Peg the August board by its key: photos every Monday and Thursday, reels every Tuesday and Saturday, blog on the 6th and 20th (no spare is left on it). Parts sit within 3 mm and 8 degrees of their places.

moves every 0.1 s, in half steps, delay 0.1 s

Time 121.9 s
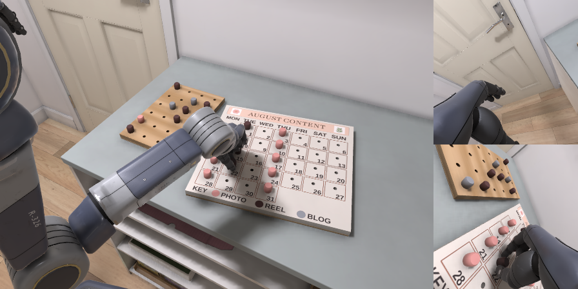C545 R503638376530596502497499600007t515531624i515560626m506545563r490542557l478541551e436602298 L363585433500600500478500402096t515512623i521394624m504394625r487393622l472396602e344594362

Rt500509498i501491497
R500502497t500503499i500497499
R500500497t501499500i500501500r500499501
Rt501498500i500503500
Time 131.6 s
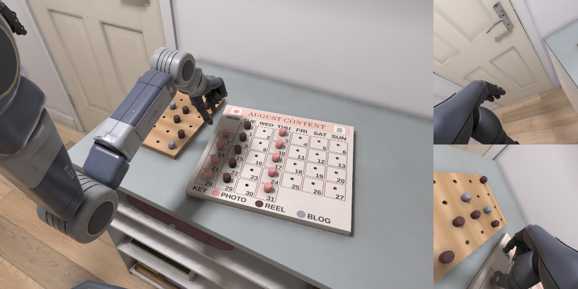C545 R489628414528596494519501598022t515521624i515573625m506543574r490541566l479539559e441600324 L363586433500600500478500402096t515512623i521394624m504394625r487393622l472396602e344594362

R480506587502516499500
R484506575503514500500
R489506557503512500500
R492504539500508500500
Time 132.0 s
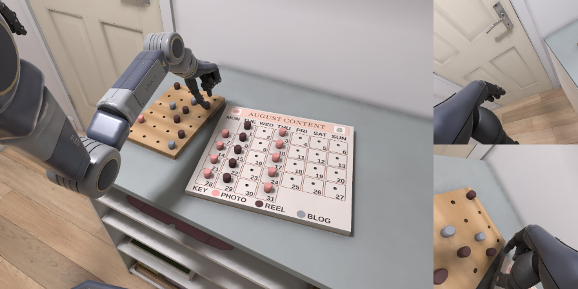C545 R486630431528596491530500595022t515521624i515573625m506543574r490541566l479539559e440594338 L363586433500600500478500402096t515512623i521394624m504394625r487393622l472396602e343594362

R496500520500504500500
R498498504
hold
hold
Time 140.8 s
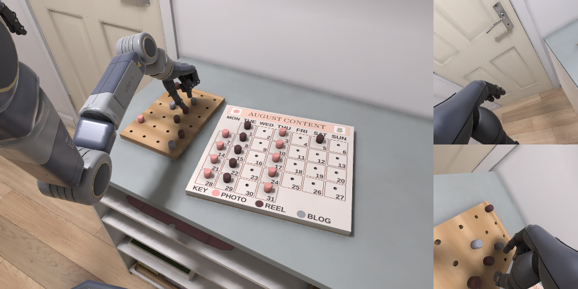C545 R470631429528595491529500596022t515521624i515572626m507543574r490540566l479540559e436597333 L363586433500600500478500402096t515512623i521394624m504394625r487393622l472396602e343594362

R499498498
hold
R502502499t500505500i500494500
R502520499i500493500
R502538499t500505500i500493500
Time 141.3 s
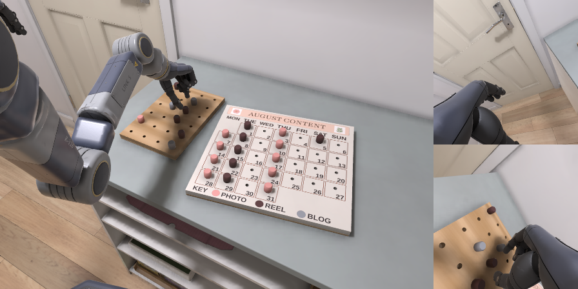C545 R470631429528596492529500596018t515523624i515569626m507543574r490540566l479540559e437597332 L363586433500600500478500402096t515512623i521394624m504394625r487393622l472396602e343594362

R500538497t500505500i500493500
R500524497t500504500i501493500
R500510497t500504500i501493500
Rt500504500i501493500
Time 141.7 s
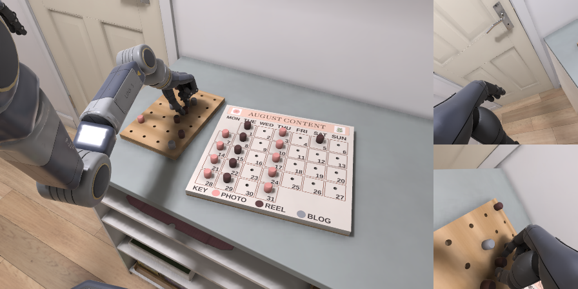C545 R470638429528596491529500596009t515529624i516561626m507543574r490540566l479540559e437597331 L363586433500600500478500402096t515512623i521394624m504394625r487393622l472396602e343594362

R499500498t500503499i500495498
Rt501508497i502490496m500500498r500500498l500500499
Rt501514496i502485494m500500497r500500497l500500497
R500500497t502516495i503485494m500500497
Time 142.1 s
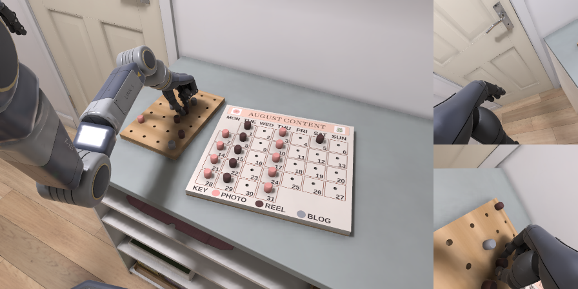C545 R470638429528596491529500596007t515529624i516559626m507543573r490540565l479540559e437597331 L363586433500600500478500402096t515512623i521394624m504394625r487393622l472396602e343594362

Ri503484494m500500497r500500497
Rt502516495m500500497r500500497l501501498
Rm500500497l501501498
Ri502483493m500500497r500500497l501501498
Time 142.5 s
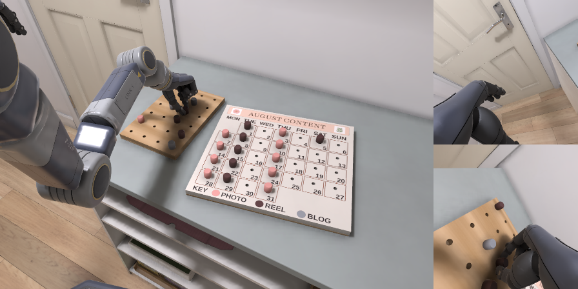C545 R470638429528596492529500596006t515531624i517558626m507543569r490540562l479540555e437597331 L363586433500600500478500402096t515512623i521394624m504394625r487393622l472396602e343594362

R500500497t502516495m500500497l500500498
R502500496m500500497r500500497l500500498
Rm500500497l500500498
hold
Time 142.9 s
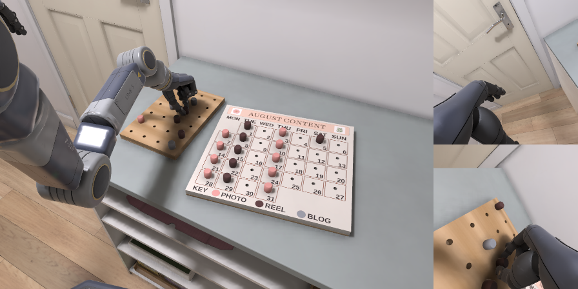C545 R470639429528596492529500596006t515531624i516558625m507544565r490540559l479541553e437597331 L363586433500600500478500402096t515512623i521394624m504394625r487393622l472396602e343594362

Rm500501498r500501498l500501499
hold
R500494497
R500486497r499501499
R502476499
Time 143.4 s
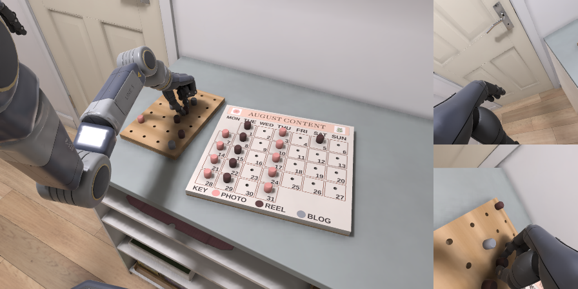C545 R470638429528596491529500596006t516531624i516559625m507545563r490541557l478542551e437597331 L363586433500600500478500402096t515512623i521394624m504394625r487393622l472396602e343594362

R500466497
R508460493r500502499l500500499
R519460488
R541466477500498500500
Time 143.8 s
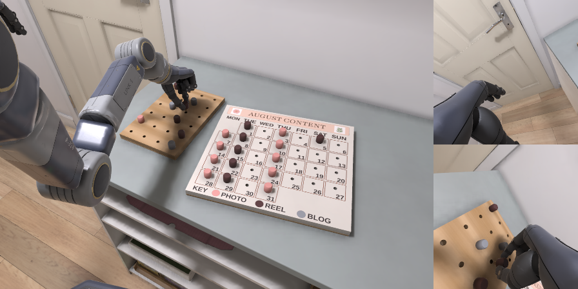C545 R472631428528596492529500596006t515530624i516558625m507545563r490543556l478542551e437597332 L363585433500600500478500402096t515512623i521394624m504394625r487393622l472396602e343594362

R563476466500496500500
R579486457500494500500
R590494451500494500500
R593498448500494500500
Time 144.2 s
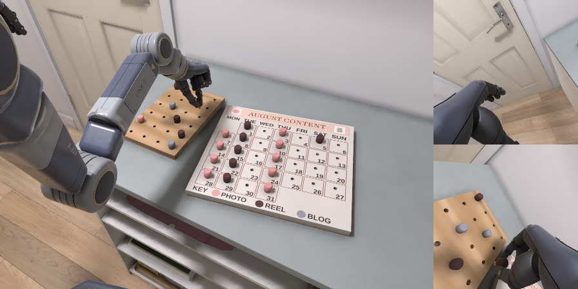C545 R486627421529596493526500597006t515530624i516558625m507545563r490543555l478542550e441598329 L363586433500600500478500402096t515512623i521394624m504394625r487393622l472396602e343594362

R593500448500494500500
R594498449500494500500
R594500449500494500500
R593500448500494500500e520494514
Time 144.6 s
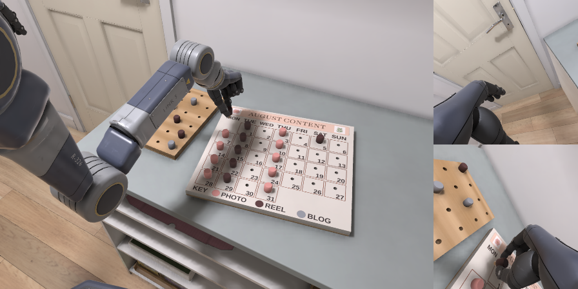C545 R507627410529596494521500598006t515530624i516558625m507545563r490543555l478542550e445598328 L363586433500600500478500402096t515512623i521394624m504394625r487393622l472396602e343594362

R593498448500494500500
R594498449502494499500
R593500448502494499500
R593500448499494498500
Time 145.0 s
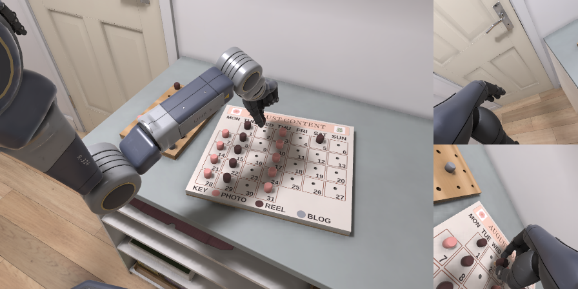C545 R527627399529596496517499599006t515530624i516558625m507545563r490543555l478542550e452596332 L363586433500600500478500402096t515512623i521394624m504394625r487393622l472396602e343594362

R591502449499494498500
R585506452500494500500
R577508457500496500500
R565506465500496500500
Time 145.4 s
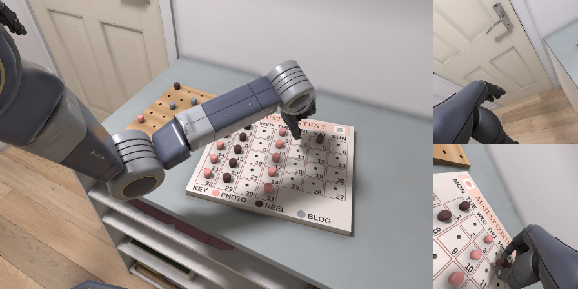C545 R547628388529596496513500599006t515530624i516558625m507545563r490543555l478542550e464592335 L363586433500600500478500402096t515512623i521394624m504394625r487393622l472396602e343594362

R549504473
R530502482500498497500
hold
hold
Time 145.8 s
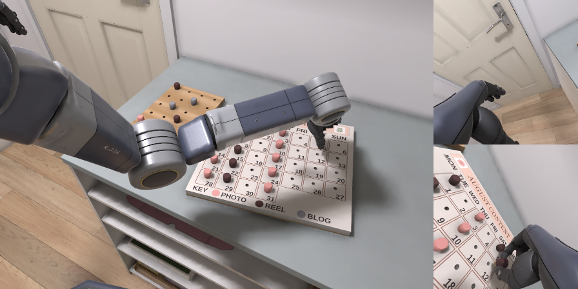C545 R557630383529596497511500599006t515530624i516558625m507545563r490543555l478542550e470589335 L363585433500600500478500402096t515512623i521394624m504394625r487393622l472396602e343594362

hold
hold
hold
R497498500
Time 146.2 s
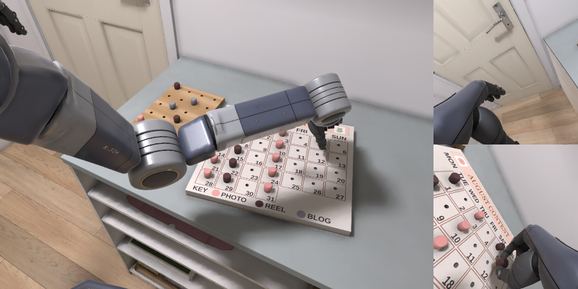C545 R556630384529596497511500599006t515530624i516558625m507545563r490543555l478542550e470589335 L363586433500600500478500402096t515512623i521394624m504394625r487393622l472396602e343594362

hold
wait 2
R496512501
R496526501
R494528500
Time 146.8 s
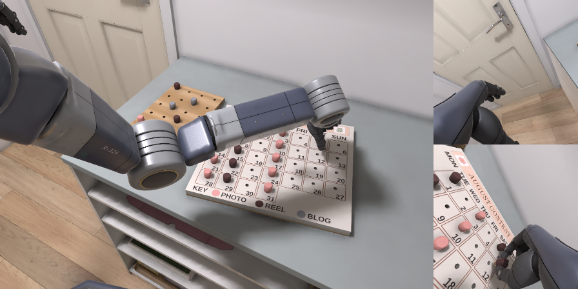C545 R556633384529596497511500599006t515530624i516558625m507545563r490543555l478542550e469590335 L363586433500600500478500402096t515512623i521394624m504394625r487393622l472396602e343594362

R499520498
R499520498
R499522498
R497516500
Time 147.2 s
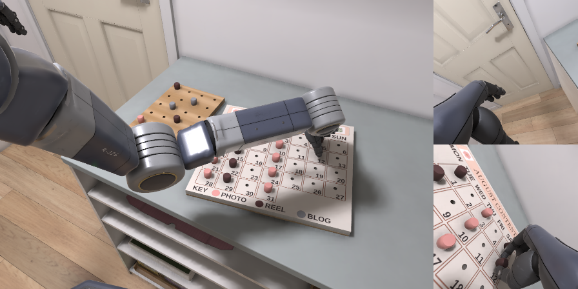C545 R556638384529596497511500599006t515530624i516558625m507545563r490543555l478542550e469590334 L363586433500600500478500402096t515512623i521394624m504394625r487393622l472396602e343594362

hold
hold
hold
R499500498t501509498i502491498
Rt500501500i500500501
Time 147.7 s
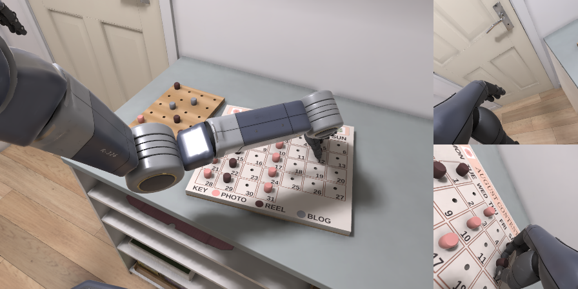C545 R556638384530595497511500599007t515530624i516558625m507545563r490543555l478542550e469590334 L363586433500600500478500402096t515512623i521394624m504394625r487393622l472396602e343594362

R499498498t500498500i500501500
R499494498t500497500i499502499
R499482498t500496500i499503499
R494466500t500492500i499511500m500500502r500499502l500499501
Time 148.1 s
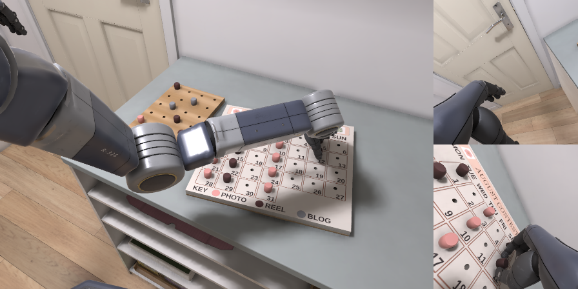C545 R556637384529596497511500599011t515527624i515561625m507545563r490543555l478542550e469590334 L363586433500600500478500402096t515512623i521394624m504394625r487393622l472396602e343594362

R478460506500502500500i499511500m500497504r500496504l500499503
R458462513t500497500m500499507r500499505l501498506
R438470523500504500500m499500506r500499503
R422480529500506500500m499501506r500500506l500500502
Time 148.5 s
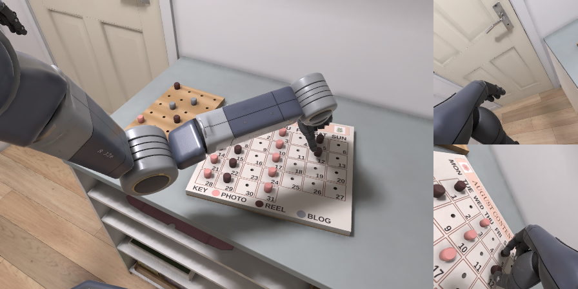C545 R548629387529596497513500599021t515521624i515572625m507543569r490541560l479539556e463593334 L363585433500600500478500402096t515512623i521394624m504394625r487393622l472396602e344594362

R409490532500506500500m500500502l500500502e440522486
R403496535501506502500m500500502r500499504
R401498536501506502500m500500502r500500502
R401498536500506500500l500500502
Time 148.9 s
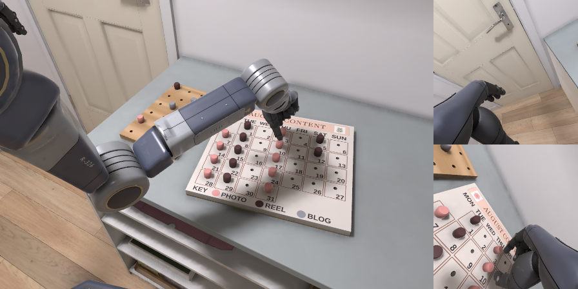C545 R527628395529596496517499599021t515522624i515572625m506543572r490540565l478539557e450598328 L363586433500600500478500402096t515512623i521394624m504394625r487393622l472396602e343594362

R401498536500506500500
R401500536500506500500m500501501
R401500536500506500500l501500501
R400498537500508500500
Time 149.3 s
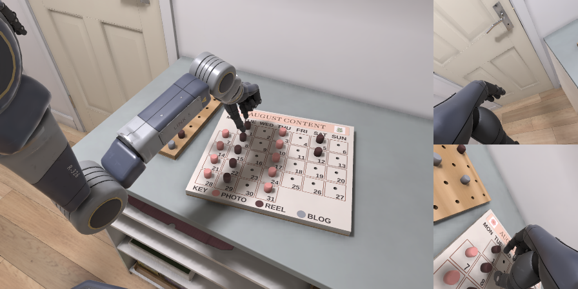C545 R506628403529595494522500598021t515522624i515572625m506543574r490540566l478539559e443600322 L363586433500600500478500402096t515512623i521394624m504394625r487393622l472396602e343594362

R400498537500508503500
R401500536500506503500
R401502536500506500500
R404504536500506500500
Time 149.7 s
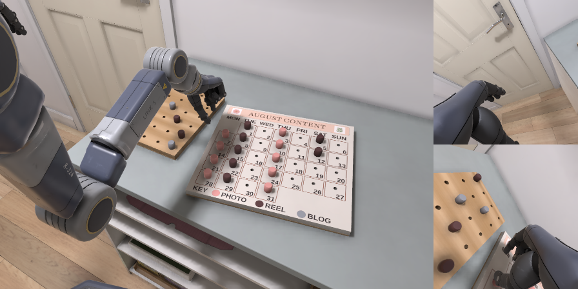C545 R484628411529596492527500596022t515522624i515572625m506544574r490540566l479539560e439601320 L363586433500600500478500402096t515512623i521394624m504394625r487393622l472396602e343594362

R413506534500506500500
R423508528500506500500
R441508520
R459504514501502502500
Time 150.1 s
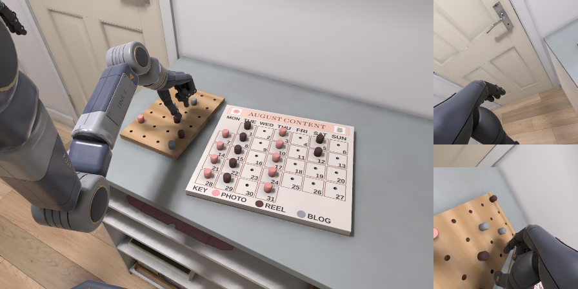C545 R467630418529595491530500595022t515522624i515572625m506544574r490540566l479539560e437600322 L363586433500600500478500402096t515512623i521394624m504394625r487393622l472396602e343594362

R478502506
R493500501
hold
hold
hold
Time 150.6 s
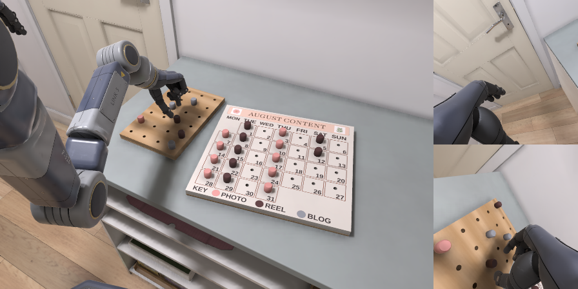C545 R465630419528596491531500595022t515522624i515572625m506544574r490540566l479539560e437600323 L363586433500600500478500402096t515512623i521394624m504394625r487393622l472396602e343594362

hold
R502498496
R503498497
R503500497
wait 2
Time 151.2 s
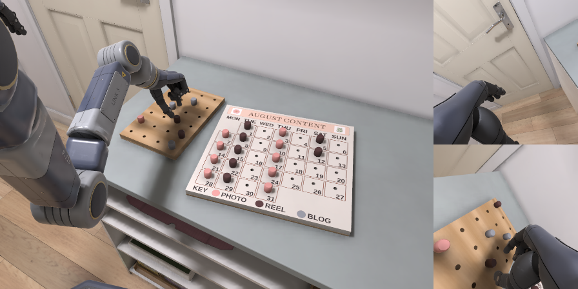C545 R465630419528596491531500595022t515522624i515572625m506544574r490540566l479539560e437600323 L363586433500600500478500402096t515512623i521394624m504394625r487393622l472396602e343594362

hold
R499520498t500505500i500495500
R499540498
R499538498i500495500
R499524498t500504500i500495500
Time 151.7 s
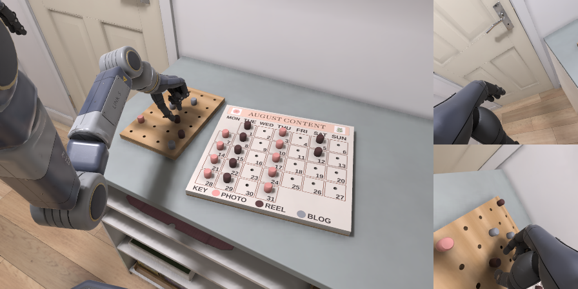C545 R465636419528596491531500595015t515526624i515568625m506544574r490540566l479539560e437600321 L363586433500600500478500402096t515512623i521394624m504394625r487393622l472396602e343594362

R499512498i500495500
Rt500504500i501495500
Rt500504500i501494500
Rt500504500i501495500
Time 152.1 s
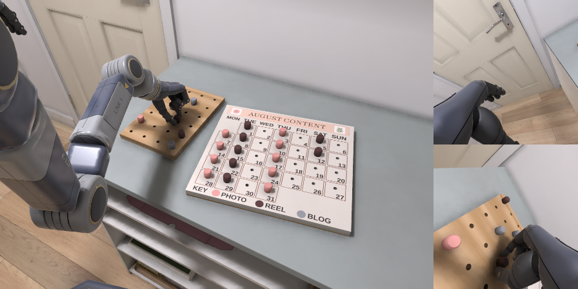C545 R465639419528596491531500595009t515530624i515563626m506544574r490540566l479539560e437600321 L363586433500600500478500402096t515512623i521394624m504394625r487393622l472396602e343594362

Rt500499500i500498500
Rt501506498i501494497m500500499r500500499l500500499
Rt501513496i502488495m500500497r500500497l500500497
Rt502518494i503484494
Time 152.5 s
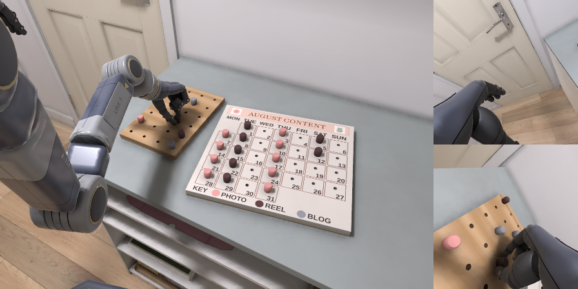C545 R465638419528596491531500595007t515530624i516560625m506544574r490540565l479539559e437600321 L363586433500600500478500402096t515512623i521394624m504394625r487393622l472396602e343594362

R502496499i502485495m500500497r500500497l501500497
R500490497m500500497r500500497l501501498
R500480497t501513497i501487496m500500497l501501498
R499472498t501507498i501492497m500500497r500500497l500500498
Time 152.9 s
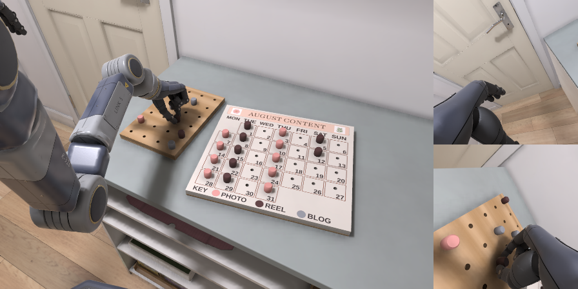C545 R465637419528596491531500595005t515532624i516560625m506544570r490540561l479540555e437600321 L363586433500600500478500402096t515512623i521394624m504394625r487393622l472396602e343594362

R503466497m500500497l500500498
R513462491i501492498m500500497r500501497l500500498
R531462481t501509498i501493498m500500497l500501498
R553470469500496500500
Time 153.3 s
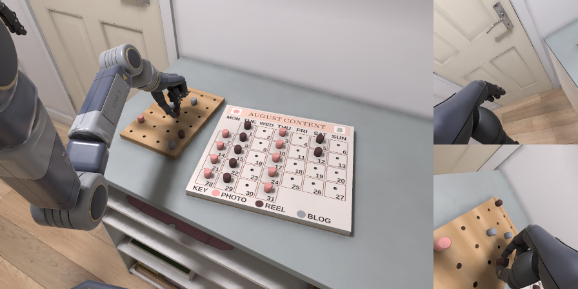C545 R467630418528596492531499595007t515531624i516560625m507544566r490541558l479540553e438600322 L363586433500600500478500402096t515512623i521394624m504394625r487393622l472396602e343594362

R574482459m500500497r499501498l500501499
R587490453500494500500
R593496448500494500500
R594500447500494500500i502491497m500501499r500501499l500501499
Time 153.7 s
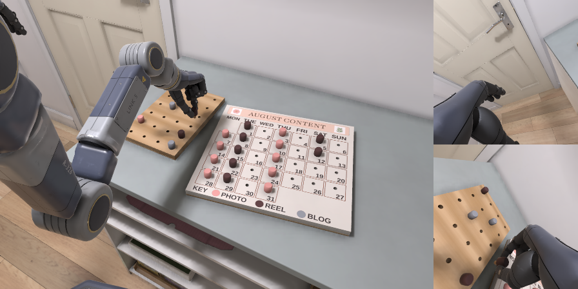C545 R483626409528596492527500596006t515531624i516561625m507544563r490542557l478541552e440601317 L363586433500600500478500402096t515512623i521394624m504394625r487393622l472396602e343594362

R594500447500494500500t501510497i502489497m500501500
R594498447499494498500t501512496i502488496r500501499
R596500445499494498500t502514495i502486495
R597500447500494500500t501516495i502484494
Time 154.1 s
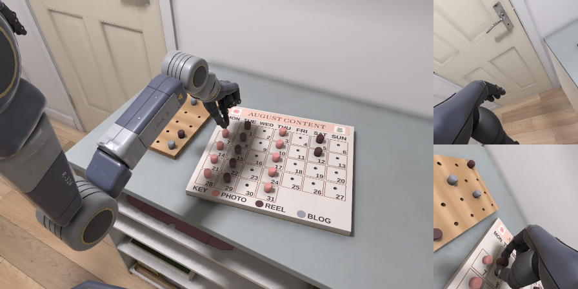C545 R504626398529596493523500597006t515532624i516560625m507545563r490543556l478542551e442601318 L363586433500600500478500402096t515512623i521394624m504394625r487393622l472396602e343594362

R596498448500494500500e521494533
R593500448500494500500e525490537
R593500448500494497500t502515495
R594500447500494497500
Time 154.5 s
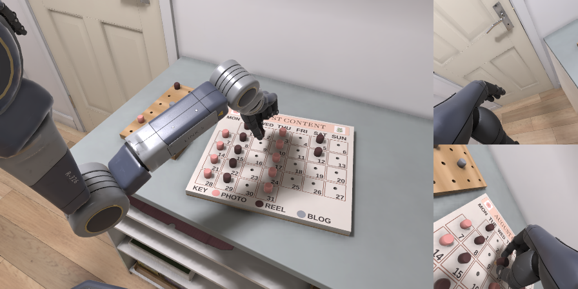C545 R525627387528596495519500598006t515532624i516560625m507545563r490543556l478542551e448599325 L363585433500600500478500402096t515512623i521394624m504394625r487393622l472396602e343594362

R593504448500494500500
R583506452500494500500
R572508458
R556506467499498498500
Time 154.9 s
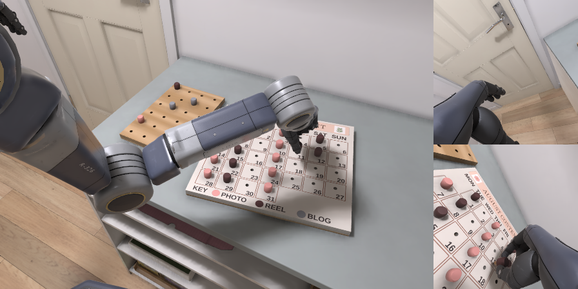C545 R545628376529596496514500599006t515532624i516560625m507545563r490543556l478542551e460595330 L363586433500600500478500402096t515512623i521394624m504394625r487393622l472396602e343594362

R538504477500498500500t502510497i502490497
R519500488t501508498i501492498
R506498495t501506498i501494498
Rt501506499
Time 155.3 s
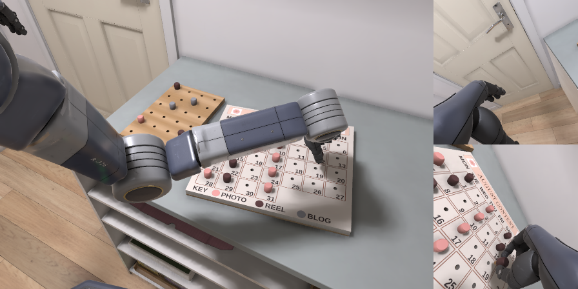C545 R552629372528596497513500599007t515532624i516561625m507545563r490543556l478542551e465593331 L363586433500600500478500402096t515512623i521394624m504394625r487393622l472396602e343594362

Rr500500501l500499501
Rm500500501
hold
R496498498
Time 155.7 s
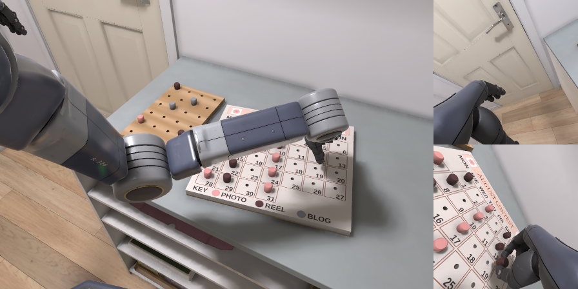C545 R552629372529596496513500599007t515531624i516560625m507545563r490543557l478542551e464593331 L363586433500600500478500402096t515512623i521394624m504394625r487393622l472396602e343594362

R494498500
hold
hold
hold
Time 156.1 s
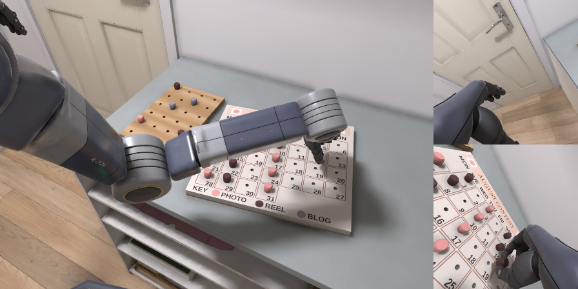C545 R552629372529596496513500599007t515531624i516560625m507545563r490543557l478541552e464593331 L363586433500600500478500402096t515512623i521394624m504394625r487393622l472396602e343594362

R500514500
R500530500
R499530498
R499522498
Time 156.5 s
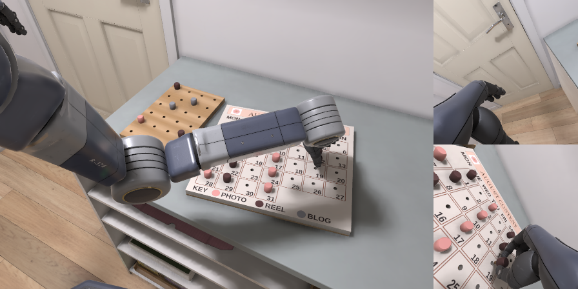C545 R552634372528596496513500599007t515531624i516560625m507545563r490543557l478541552e464594331 L363586433500600500478500402096t515512623i521394624m504394625r487393622l472396602e343594362

R500522497
R499524498
R499514498
hold
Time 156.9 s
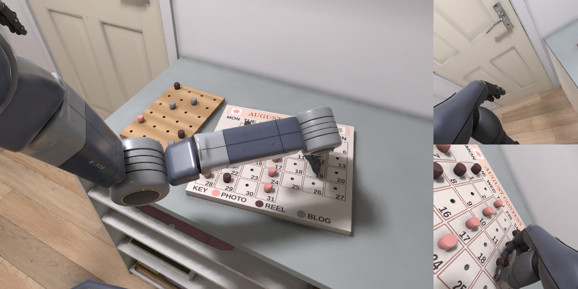C545 R552638372529596497513500599007t515531624i516560625m507545563r490543557l478541552e463594330 L363585433500600500478500402096t515512623i521394624m504394625r487393622l472396602e343594362

Rt501508498i501493498l501500500
Ri501492498
Rt501510497i501490497
Rt501511497m500500499r500501499l500500499
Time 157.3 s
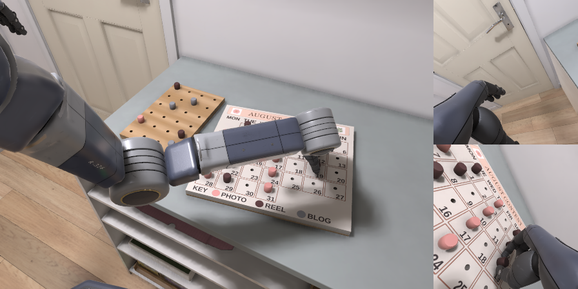C545 R552638372529596496513500599007t515531624i516560625m507545563r490543557l478541552e463594330 L363586433500600500478500402096t515512623i521394624m504394625r487393622l472396602e343594362

Rt501513496i502488496
Rt501514495i502486495
Rt501507498i501493498
R499498498t500499500i500500501m500500501r500499501l500500501
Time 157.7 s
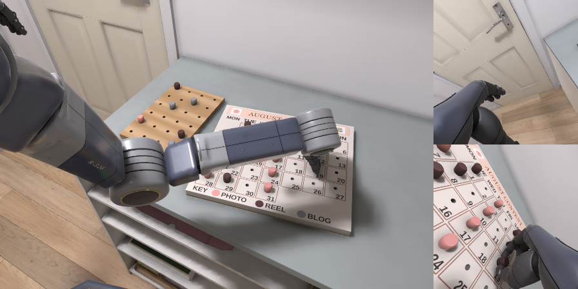C545 R552638372529596496513500599006t515532624i516560625m507545563r490543556l478541551e463594330 L363586433500600500478500402096t515512623i521394624m504394625r487393622l472396602e343594362

Rt500498500i500502500
R499496498t500497500i500503500
R499488498t500497500i500504499
R497472500t500493500i499508500m500500502r500499502l501500501
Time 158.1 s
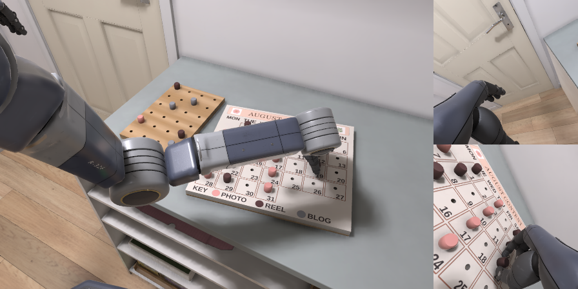C545 R552637372529596496513500599011t515528624i516564625m507545563r490542557l478541552e463594330 L363586433500600500478500402096t515512623i521394624m504394625r487393622l472396602e343594362

R487462503t500493500i499508500m500498504r500497503l500500503
R468460509499502498500i500506500m500497505r500498506l501498505
R446466518499504498500i500503500m499499507l500499503
R427476526500506500500m499500506r500500504l501498503
